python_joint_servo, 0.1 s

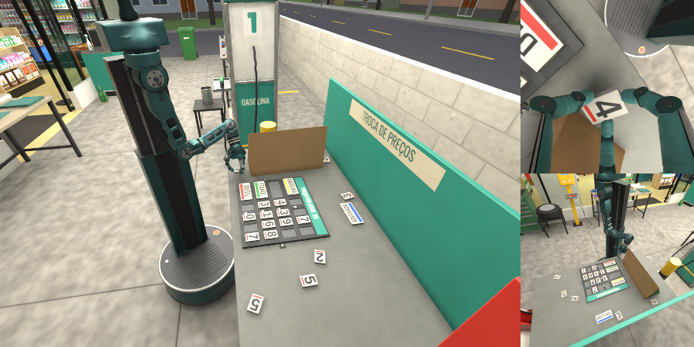R joints -91 3 102 -42 -107 -92, 142 303 39, 0 0 -100, -99 15 0, 43, tips 0 -29 152, 25 15 152, -27 15 153. Torso joints 811. Base. Camera 1073 -256 819, -64 48 -60, 62 78 -2
arm.servo_j([-1.596, 0.046, 1.778, -0.725, -1.873, -1.603])
arm.gripper.move(0.043)
arm.move_thumb(0.000, -0.029, 0.152)
arm.move_index(0.025, 0.015, 0.152)
arm.move_middle(-0.027, 0.015, 0.153)
torso.move(0.811)
base.move(0.000, 0.000, 0.000)

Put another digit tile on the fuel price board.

arm.servo_j([-1.576, 0.028, 1.814, -0.714, -1.884, -1.561])
arm.gripper.move(0.028)
arm.move_thumb(0.000, -0.025, 0.151)
arm.move_index(0.020, 0.012, 0.150)
arm.move_middle(-0.020, 0.010, 0.150)
